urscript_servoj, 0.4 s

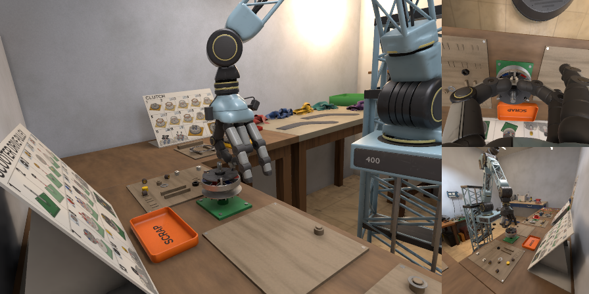R joints 16 15 -18 120 7 45 -121, 504 -283 104, 0 0 -100, 14 99 0, 8, tips 0 -19 158, 30 95 176, 0 12 160, -30 96 176. Torso joints 389. Base. Camera 950 187 321, -64 -73 -26, -73 67 -9
servoj([0.2859, 0.2675, -0.3212, 2.0965, 0.1209, 0.7921, -2.1108])
rq_move(241)
set_thumb([0.000, -0.019, 0.158])
set_index([0.030, 0.095, 0.176])
set_middle([0.000, 0.012, 0.160])
set_ring([-0.030, 0.096, 0.176])
set_torso([0.389])
set_base([0.000, 0.000, 0.0000])

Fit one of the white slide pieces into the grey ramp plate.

servoj([0.2867, 0.2720, -0.3198, 2.0989, 0.1232, 0.7854, -2.1112])
rq_move(255)
set_thumb([0.000, -0.014, 0.155])
set_index([0.030, 0.095, 0.177])
set_middle([0.000, 0.004, 0.156])
set_base([0.000, 0.000, -0.0002])
